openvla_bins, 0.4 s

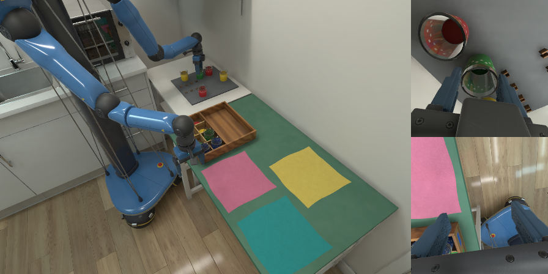R -60 119 952, 7 70 71, -86 40 -32, 94. L -44 -471 1654, 7 70 71, -27 70 -66, 57. Base. Camera 920, -7 -70 -71

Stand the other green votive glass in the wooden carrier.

128 128 128 128 128 128 255 128 127 127 128 128 128 131 128 128 128
